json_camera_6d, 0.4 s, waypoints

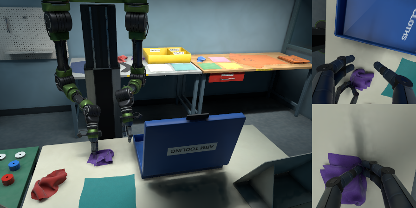R -352 271 1338, -3 89 45, -19 -44 88, 0, tips 0 -12 145, 12 3 147, -12 2 146. L -157 182 1306, -3 90 44, 36 42 -83, 44, tips 0 31 146, 12 -30 147, -12 -30 147. Base. Camera 864, 3 -90 -44
{"right": {"position": [-0.352, 0.271, 1.338], "rotation": [-0.981, 0.060, -0.182, -0.190, -0.442, 0.876], "gripper": 0.000, "thumb": [0.000, -0.012, 0.145], "index": [0.012, 0.003, 0.147], "middle": [-0.012, 0.002, 0.146]}, "left": {"position": [-0.157, 0.182, 1.306], "rotation": [0.931, -0.133, 0.339, 0.362, 0.424, -0.830], "gripper": 0.044, "thumb": [0.000, 0.031, 0.146], "index": [0.012, -0.030, 0.147], "middle": [-0.012, -0.030, 0.147]}, "base": [0.000, 0.000, 0.000]}

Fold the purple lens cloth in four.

{"right": {"position": [-0.353, 0.273, 1.340], "rotation": [-0.982, 0.058, -0.182, -0.189, -0.448, 0.874], "gripper": 0.000, "thumb": [0.000, 0.019, 0.126], "index": [0.012, -0.021, 0.132], "middle": [-0.012, -0.019, 0.133]}, "left": {"position": [-0.157, 0.182, 1.306], "rotation": [0.932, -0.133, 0.339, 0.362, 0.424, -0.830], "gripper": 0.044, "thumb": [0.000, 0.031, 0.146], "index": [0.012, -0.030, 0.147], "middle": [-0.012, -0.029, 0.147]}, "base": [0.000, 0.000, 0.000]}
